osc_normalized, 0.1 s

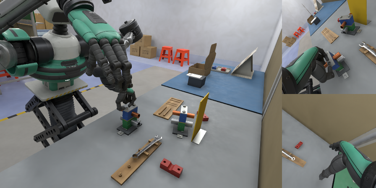R 631 -228 361, 0 0 -100, 100 0 0, 96, tips 15 -12 123, 21 106 124, 4 106 125, -13 107 122, -28 104 102. L 481 24 112, 0 0 -100, -9 -100 0, 11, tips 17 -28 106, 17 -66 108, 6 -43 74, -10 -40 66, -21 -39 59. Base. Camera 889 -473 483, -51 76 -42, 81 58 6

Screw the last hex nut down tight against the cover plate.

[0.000, 0.000, 0.000, 0.000, 0.000, 0.000, -1.00, 0.000, 0.000, 0.000, 0.000, 0.000, 0.000, 0.000, 0.000, 0.000, 0.000, 0.000, 0.000, 0.000, 0.000, 0.000, 0.000, 0.000, 0.000, 0.000, 0.000, 0.000, 0.86, -0.001, -0.025, 0.000, 0.004, 0.031, 0.000, 0.000, 0.000, 0.000, 0.000, 0.000, 0.000, 0.000, 0.000, 0.000, 0.000, 0.000, 0.000]
